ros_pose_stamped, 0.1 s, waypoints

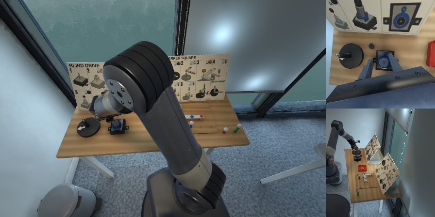R 481 300 124, 45 7 -89, 14 -99 -1, 46. Head -14 52. Camera 13 136 719, 60 -15 -79, -24 -97 0
pose: {position: {x: 0.4812, y: 0.3000, z: 0.1240}, orientation: {x: -0.970, y: -0.065, z: -0.234, w: 0.021}}
gripper: {position: 0.0463}
head: {pan: -0.245, tilt: 0.908}

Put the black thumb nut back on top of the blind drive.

pose: {position: {x: 0.5018, y: 0.3150, z: 0.1140}, orientation: {x: -0.983, y: -0.075, z: -0.169, w: 0.017}}
head: {pan: -0.237, tilt: 0.908}
